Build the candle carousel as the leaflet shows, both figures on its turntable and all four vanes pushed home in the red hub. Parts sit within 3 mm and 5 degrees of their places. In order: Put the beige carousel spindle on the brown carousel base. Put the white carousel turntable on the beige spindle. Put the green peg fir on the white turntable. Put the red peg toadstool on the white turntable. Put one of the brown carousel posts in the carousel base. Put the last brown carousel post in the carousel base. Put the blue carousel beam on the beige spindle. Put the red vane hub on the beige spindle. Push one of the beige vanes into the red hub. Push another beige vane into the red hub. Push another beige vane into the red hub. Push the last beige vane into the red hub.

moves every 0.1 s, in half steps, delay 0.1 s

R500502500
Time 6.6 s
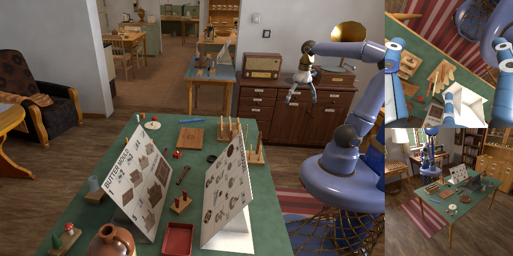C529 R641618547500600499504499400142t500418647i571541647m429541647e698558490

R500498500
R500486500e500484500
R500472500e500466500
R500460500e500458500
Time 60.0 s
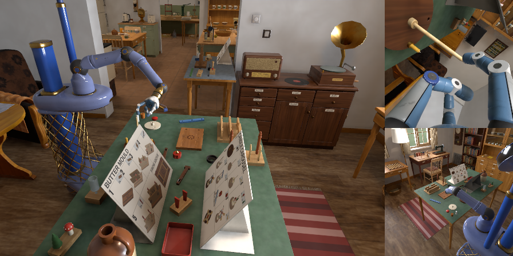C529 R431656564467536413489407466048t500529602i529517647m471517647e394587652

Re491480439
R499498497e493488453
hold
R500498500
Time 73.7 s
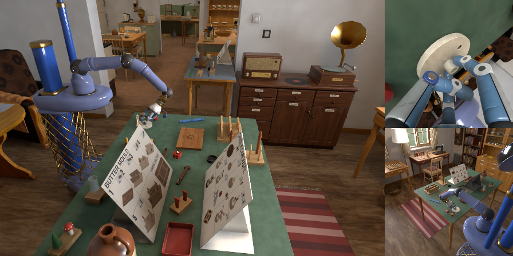C529 R422694614441571461441429462027t500529602i516507649m483508650e396598642

R500446500
R500414500
R499392497500498500500
R501384485499492502500
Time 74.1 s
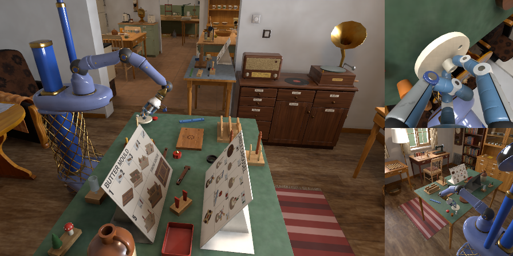C529 R422680614441571461440430461026t500529602i516506649m484504649e394589643

R502386467499484502500e469426490
R503404438499472502500
R502422413499460502500
R504440398499450502500
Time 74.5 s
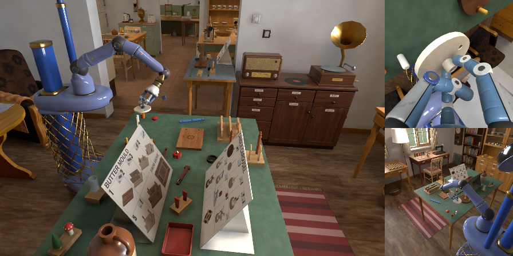C529 R422657604449571452448430452026t500529602i516506649m484504649e387571641

R504454389499446502500
R504460385499444502500
R504460385500444500500
R504460389498446499500e447450463
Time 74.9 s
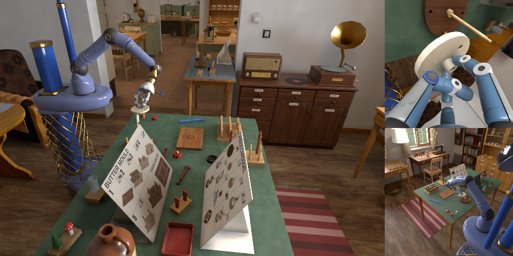C529 R424647579471571436472429435026t500529602i516506649m484504649e378558636

R502464397498450499500
R501472420500458500500
R502480445500470500500
R501488471499486497500
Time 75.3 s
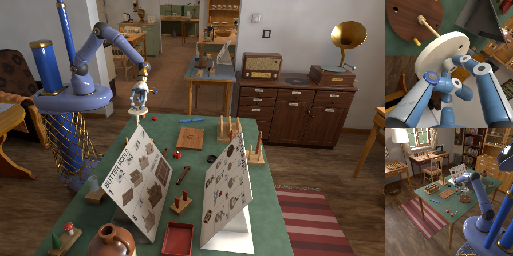C529 R424640559493571430495429430026t500529602i516506649m484504649e368550629

R501496489
hold
hold
R498504483498490504500
